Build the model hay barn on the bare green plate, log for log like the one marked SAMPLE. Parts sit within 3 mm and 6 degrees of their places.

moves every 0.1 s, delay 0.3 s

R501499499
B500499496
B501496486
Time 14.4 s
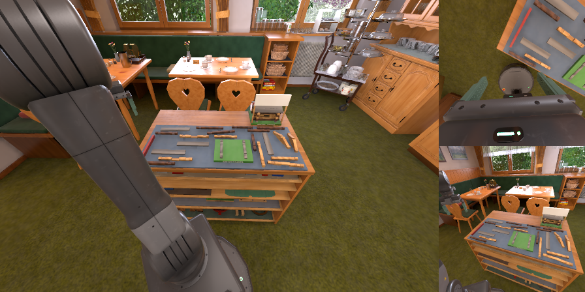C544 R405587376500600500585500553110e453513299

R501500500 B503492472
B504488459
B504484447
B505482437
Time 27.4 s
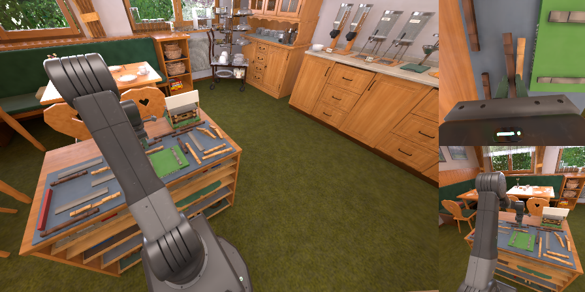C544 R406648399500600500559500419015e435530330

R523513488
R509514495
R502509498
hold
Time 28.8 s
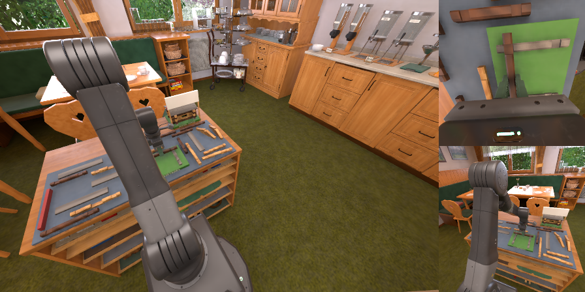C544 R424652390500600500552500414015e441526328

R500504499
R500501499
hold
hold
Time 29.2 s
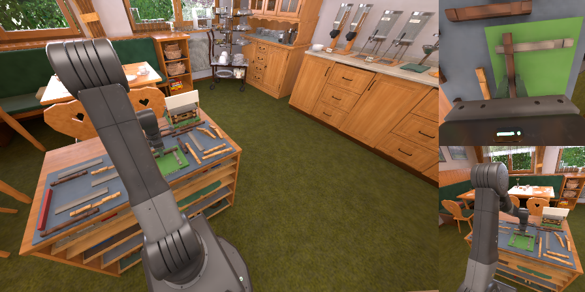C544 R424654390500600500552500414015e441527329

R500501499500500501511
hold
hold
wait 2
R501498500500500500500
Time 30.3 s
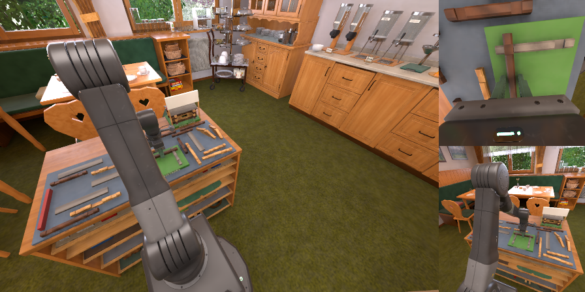C544 R425655390500600500552500414026e441527329

R500487500
R497475501
R482469504
R466472508
R454480512
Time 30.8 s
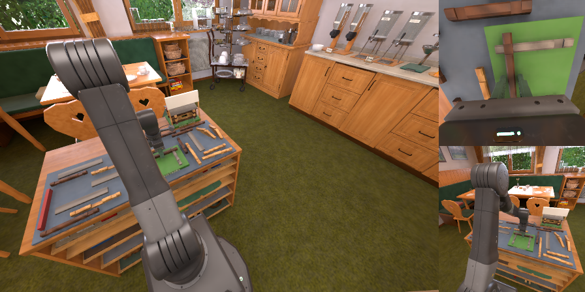C544 R424651390500600500552500414026e442525326

R449489514
R447496514
R447498514
R447500514
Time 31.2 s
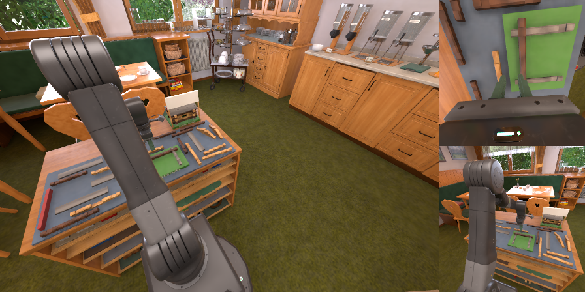C544 R409641394500600500552500414026e436527326

R448502514
R454509513
R462515510
R477518506
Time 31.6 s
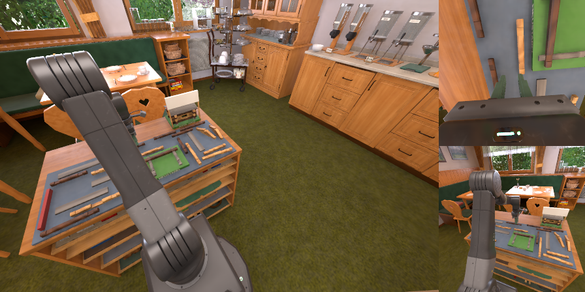C544 R386641401500600500552500414026e424536331

R491515502
R499508500
R501502500
hold
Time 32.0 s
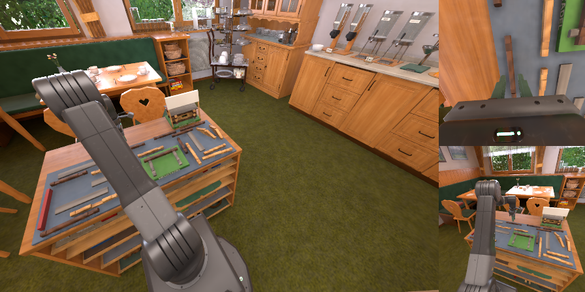C544 R373647404500600500552500414026e416545335

hold
R502506499
R503513499
R502518499500499500500
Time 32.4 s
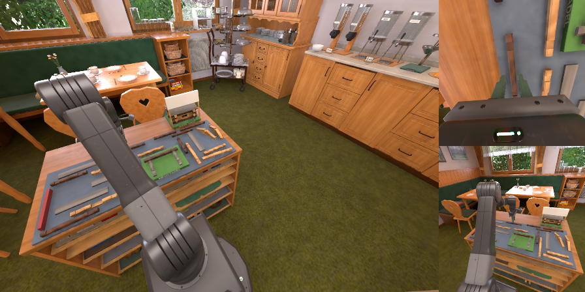C544 R372649405500600500552500414026e416545336

R501518499
R501514499
R501509499
hold
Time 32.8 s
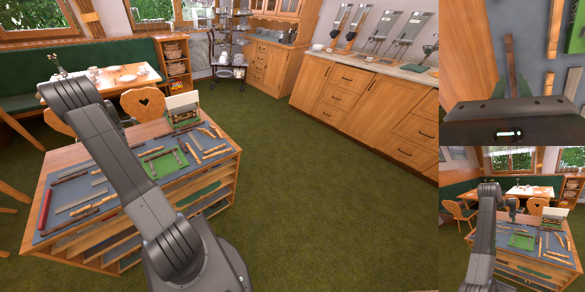C544 R373655404500600500552500415026e414547337

hold
R500499500500500500483
hold
hold
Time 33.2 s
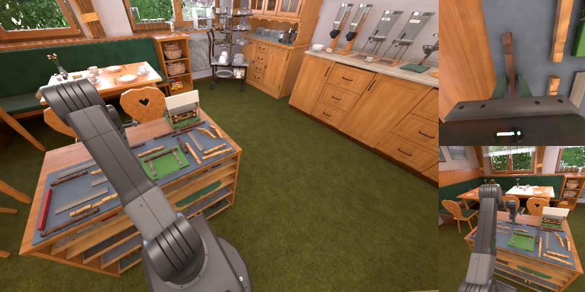C544 R373658404500600500552500415026e414548338

hold
hold
hold
hold
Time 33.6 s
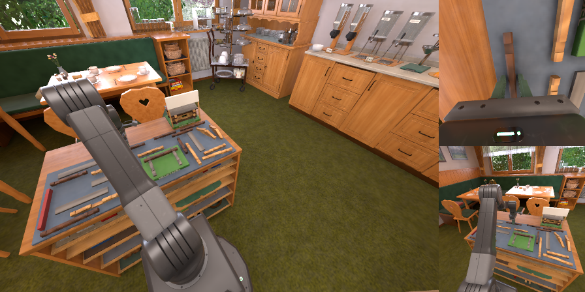C544 R373658404500600500552500415015e414549338

hold
R503488499
R507478496
R519473490
R531474483
R541480478
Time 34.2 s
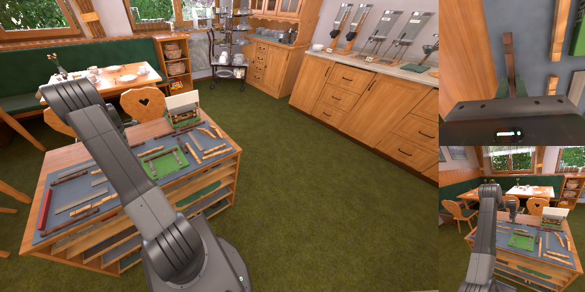C544 R374654404500600500552500415015e415546336

R545487476
R546492475
R546494475
R546495475
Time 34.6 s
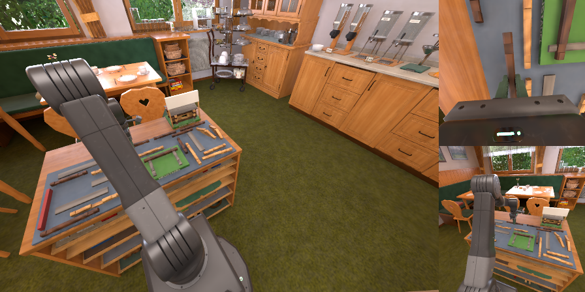C544 R389646395500600500552500415015e426533329

R546495475
R546494475
R546495475
R546498475
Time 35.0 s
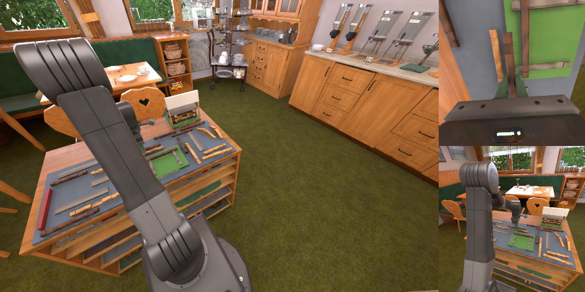C544 R409644385500600500552500415015e438524321

R545503476
R537512480
R528519484
R515520491
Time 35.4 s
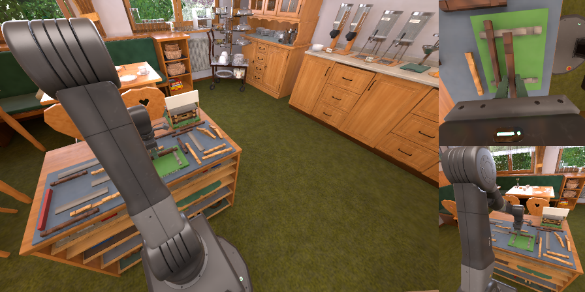C544 R428643374500600500552500415015e448518313

R506515497
R501509499
hold
hold
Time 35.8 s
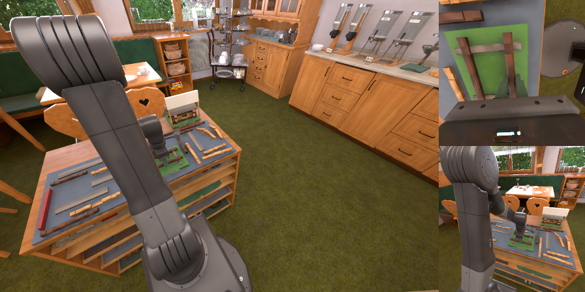C544 R436651370500600500552500415015e449518316

hold
R500499500
hold
hold
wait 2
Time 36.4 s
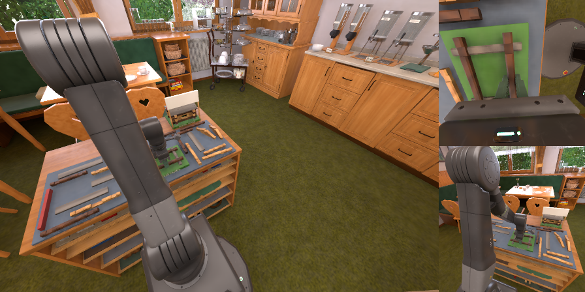C544 R436652370500600500552500415015e449519316

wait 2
R500501499500501500500
R501503500
R501504500
R501505499
R500505499
R500504499
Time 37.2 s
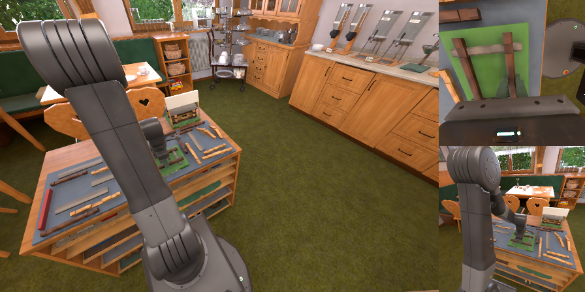C544 R436653370500600500552500414015e448519317

hold
hold
R500501499500500500511
hold
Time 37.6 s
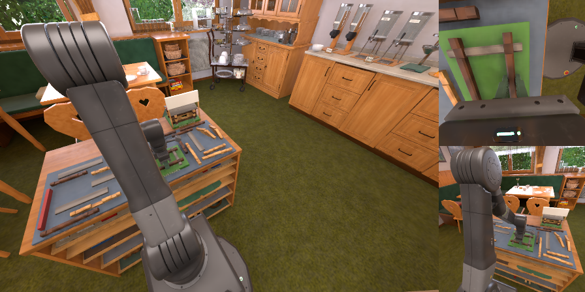C544 R436654370500600500552500414015e447520318

hold
hold
hold
hold
hold
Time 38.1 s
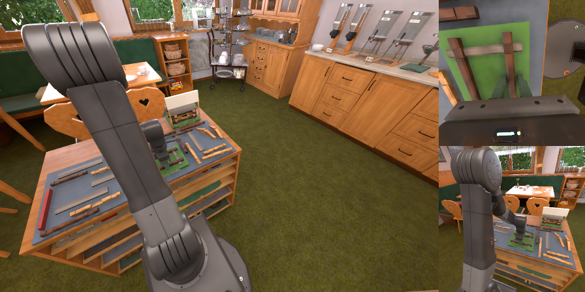C544 R436655370500600500552500414026e447520319

hold
R500488500
R500477502
R497470513
R493469525
R489477537
R486486544
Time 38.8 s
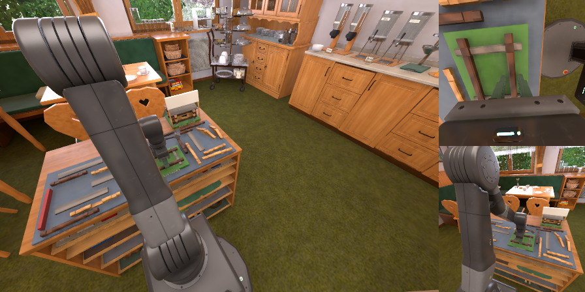C544 R435647373500600500552500414026e450518314

R485494548
R485497549
R486499548
R486499548
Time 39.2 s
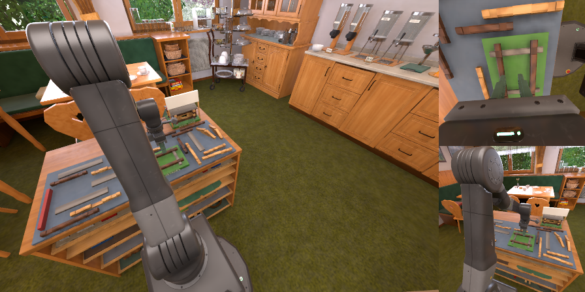C544 R430640391500600500552500414026e448521322

R486498548
R486499548
R486502547
R486506546
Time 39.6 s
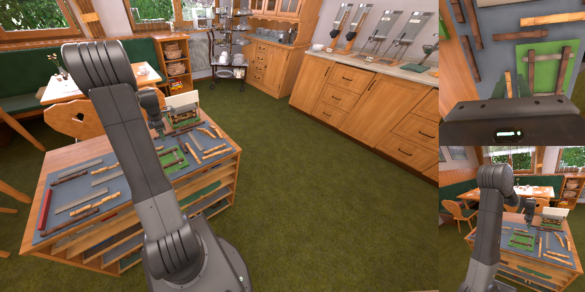C544 R424639412500600499552499414026e443531336

R488513539
R491519529
R495518516501499500500
R498514506
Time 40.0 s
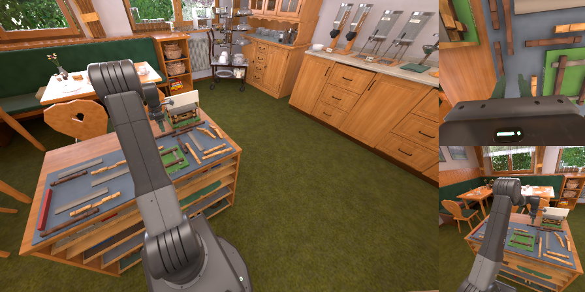C544 R418642431500600499552499414026e438544350

R500507500
R500502499
hold
hold
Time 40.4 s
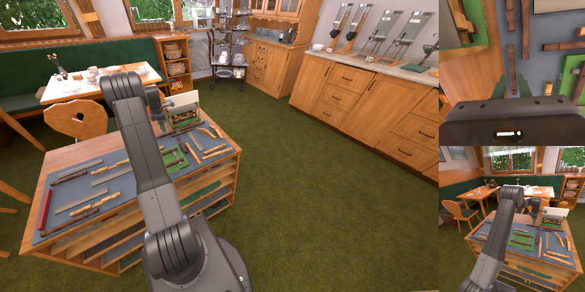C544 R417649435500600500552500415026e436549354

hold
R500506498
R501513497
R500518498500501500500
R500517499
R500514499
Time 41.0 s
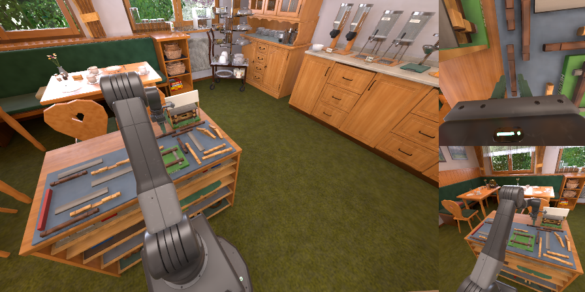C544 R417652435500600500552500415026e436550355

R500508499
R500504499
hold
hold
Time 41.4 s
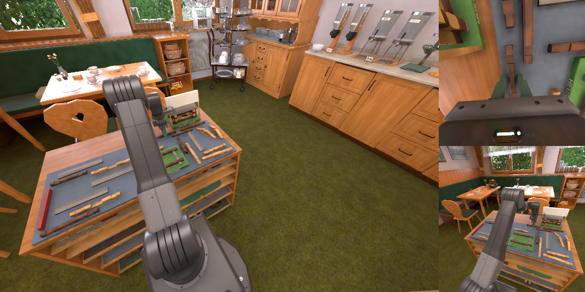C544 R417658435500600500552500414026e435553356

R501499499500500500483
hold
hold
hold
hold
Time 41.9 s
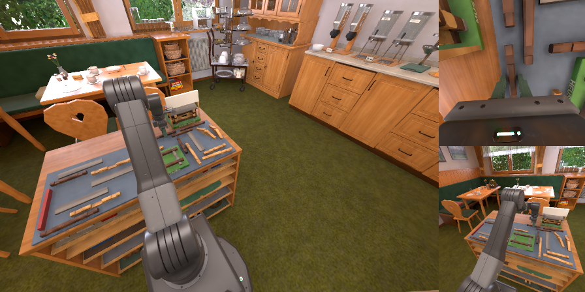C544 R417658435500600500552500414024e435553357

hold
R500487496500499500500
R500476492500497500500
R500473484500490500500
R500479477500484500500
R500485474500481500500
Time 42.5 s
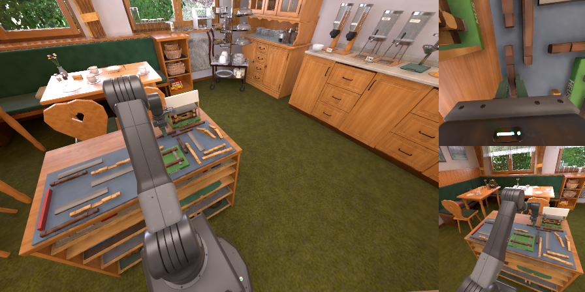C544 R417655434500600500553500415015e436550354

R500489474500481500500
R500492474500481500500
R500493473500481500500
R500494473500481500500
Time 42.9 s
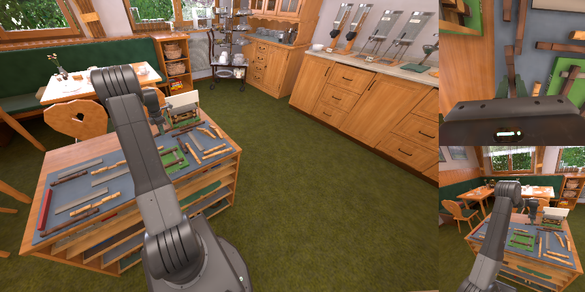C544 R417647425500600500571500430015e437541346

R500495473499481500500
R500496473499481500500
R500496473500481500500
R500495473500481500500
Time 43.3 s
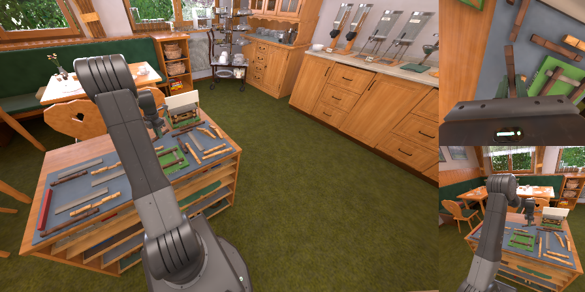C544 R417645414500600501588500452015e438534338

R500495473500481500500
R501496473500481500500
R501496473500481500500
R500496472500480500500
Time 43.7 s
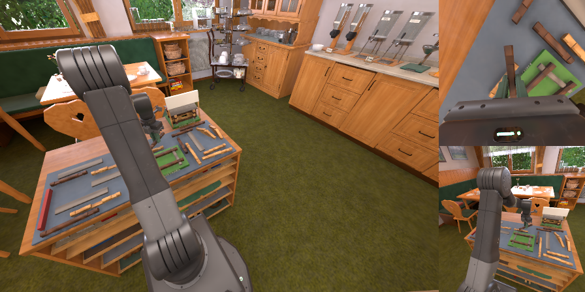C544 R416643403500600500598500479015e440528331

R500496473500480500500
R500496473499481500500
R500497473499481500500
R500500473500481500500
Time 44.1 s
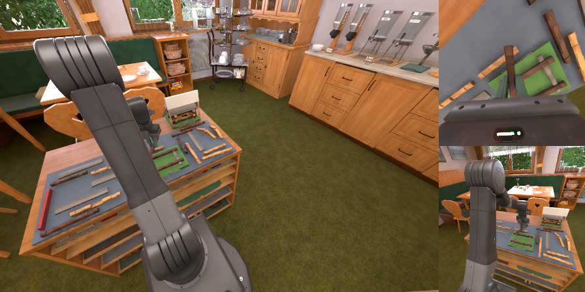C544 R416642391500600501600500509015e441523323

R500503473500482500500
R501509473500483500500
R501515475500486500500
R500517484500492500500
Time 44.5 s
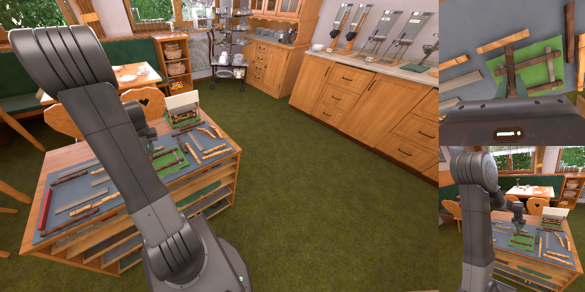C544 R416641380500600500593500536015e443520316

R500516493500497500500
R500510498
hold
hold
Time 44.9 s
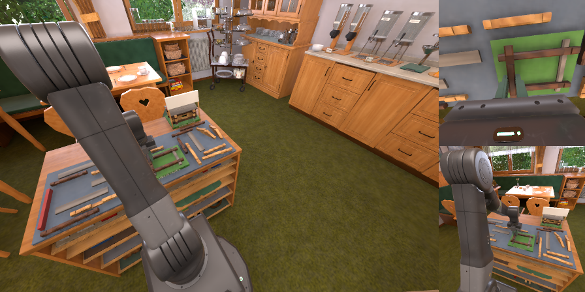C544 R416648372500600500586500552015e441520315

hold
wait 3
R501501500
R501502500
R500504499
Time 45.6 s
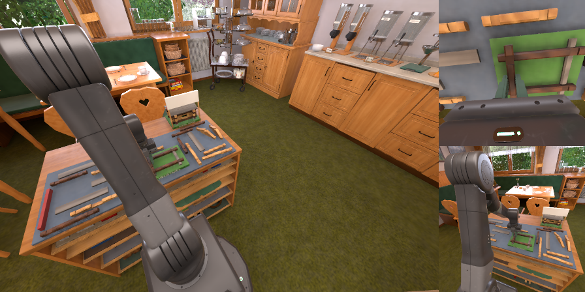C544 R416649371500600500586500552015e440521316

R500505499
R501505499
R501503499
hold
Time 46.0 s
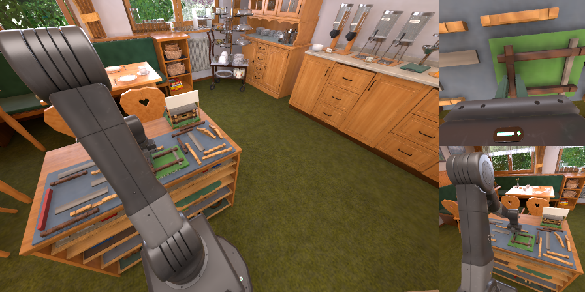C544 R416651372500600500586500552015e440521317

R500501500
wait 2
R500501499500500501511
hold
R501501499500500500500
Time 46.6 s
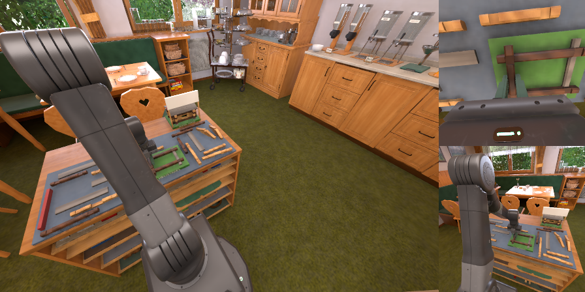C544 R416652372500600500586500552015e439522317

hold
R500500500
hold
hold
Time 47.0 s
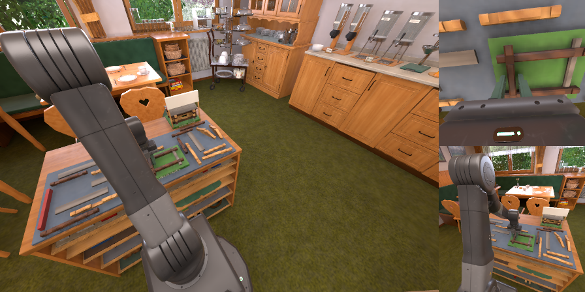C544 R416652371500600500586500552026e439522317

hold
R500488499
R498476498500499500500
R485468496500495500500
R471469495500490500500
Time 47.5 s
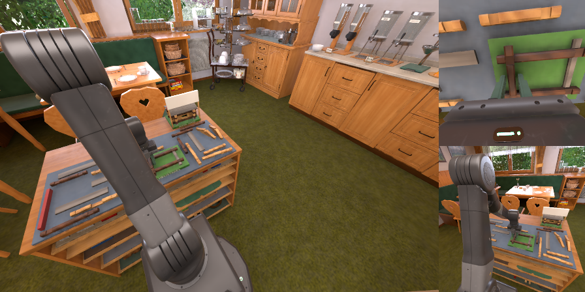C544 R416651371500600500586500552026e440521316

R465479493500485500500
R464489493500483500500
R464496493500482500500
R464499493500481500500
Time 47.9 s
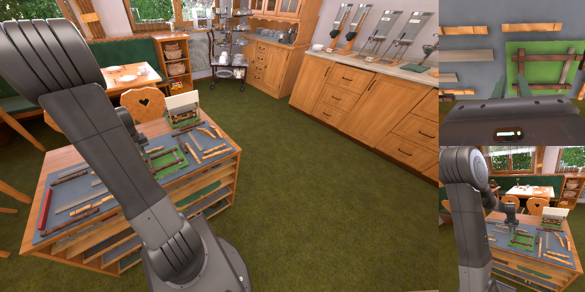C544 R406639370500600500578500563026e441518310

R464500493500481500500
R464499493500481501500
R464500493500482501500
R464500493500482500500
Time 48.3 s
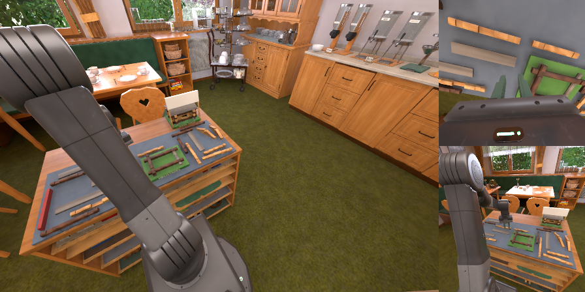C544 R390638367500600500557500582026e433521309

R464500493500481500500
R464499494500481501500
R465499493500482501500
R464500493500482500500
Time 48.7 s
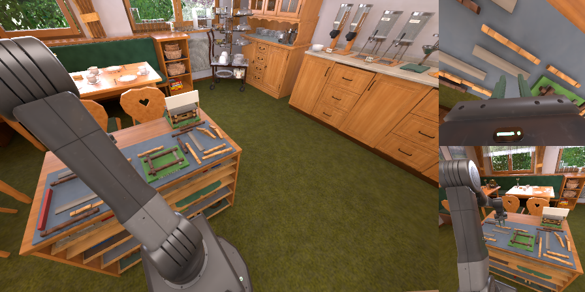C544 R374638364500600500533500595026e425525310

R464500493500481500500
R464500493500481501500
R465499493500482501500
R465499494500482500500
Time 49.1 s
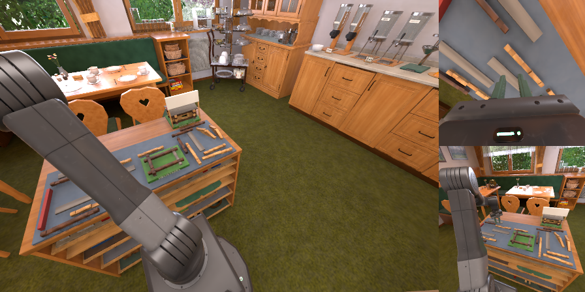C544 R358639362500600500505500600026e417530309

R465500494500481500500
R465501493500481501500
R464503493500481501500
R465505493500482500500
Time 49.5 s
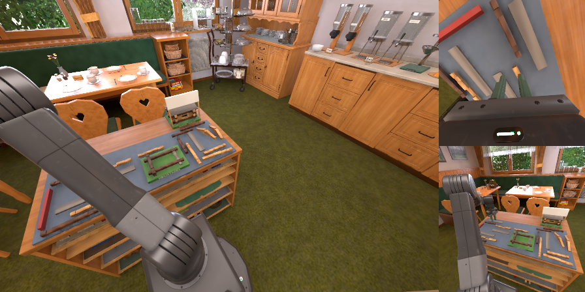C544 R343639359501600500477500597026e408536309

R467513494500485500500
R471519495500489501500
R482519497500493501500
R493515498
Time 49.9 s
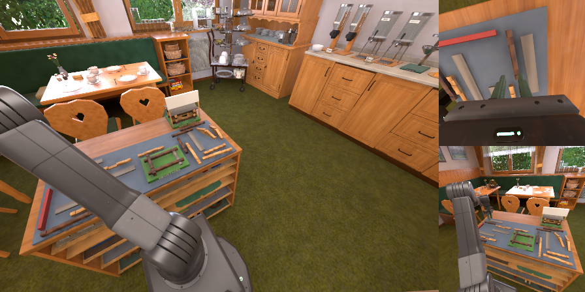C544 R328642356501600500453500588026e398545309

R499508499
hold
hold
R502499500
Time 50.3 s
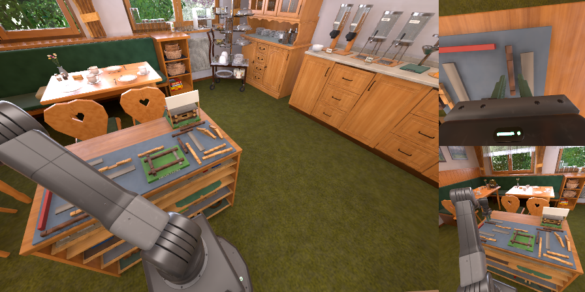C544 R322649355500600500448500585026e393550310

R502500500
R503505500
R504512500
R503516500
R502517500500501500500
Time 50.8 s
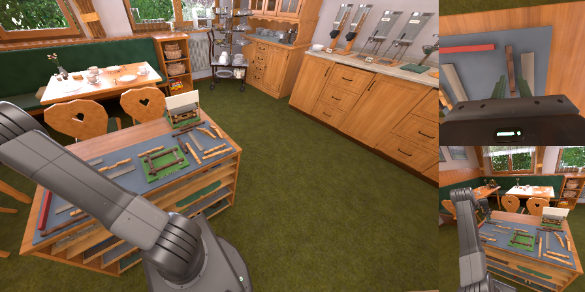C544 R323650355500600500448500585026e393550310

R502513500
R501509500
hold
hold
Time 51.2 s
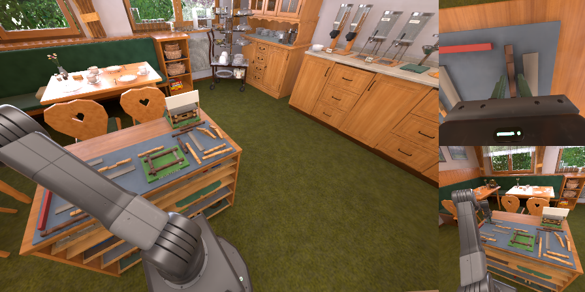C544 R323657356500600500448500586026e391553311

R501499499500500500483
hold
R501499500
hold
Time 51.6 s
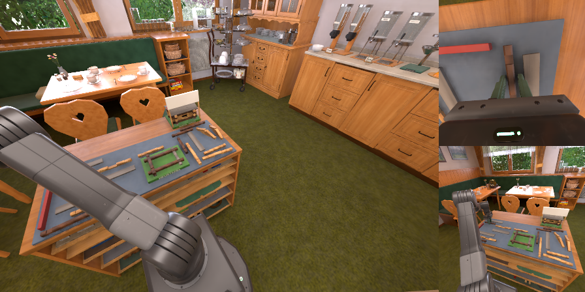C544 R323658355500600500448500586026e391554311

hold
hold
R504487500
R509476502500501500500
R524471506500506500500
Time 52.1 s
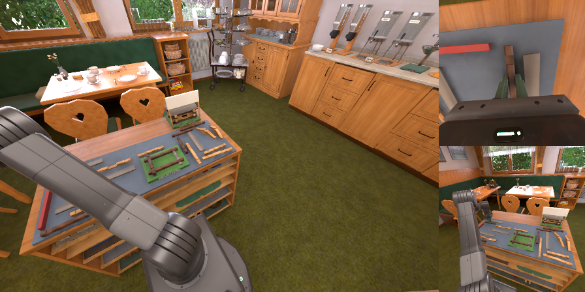C544 R323658356500600500448500586015e391554311

R539475510500511500500
R547482512500515500500
R548489513500518500500
R548494513500519500500
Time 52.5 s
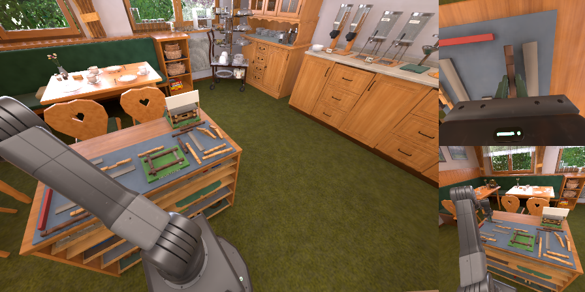C544 R332648358500600500456500590015e399544311

R548495513500519500500
R549496513500519499500
R549496513500519499500
R548495512500519500500
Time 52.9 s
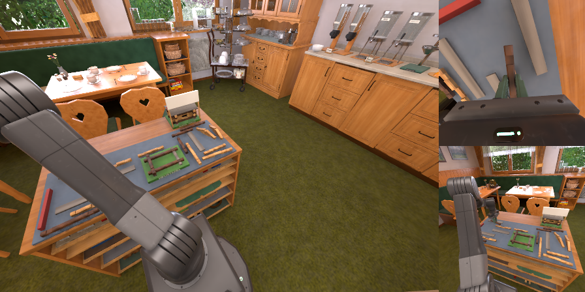C544 R353645364499600500482500598015e411535312

R548495512500519500500
R548496513500519500500
R548496513500518499500
R548496513500518499500
